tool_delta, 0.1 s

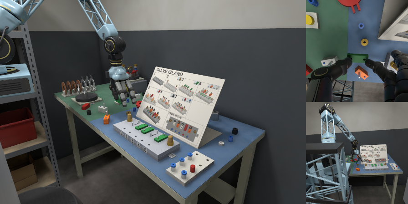R -189 334 980, 0 100 2, 68 1 -74, 33, tips 0 -25 176, 30 95 176, 0 32 178, -30 97 176. Base. Camera 443, 0 35 94, 100 0 0

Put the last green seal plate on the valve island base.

R492546495505499542485t500516494i500500500m500474491r500498500 B500500500
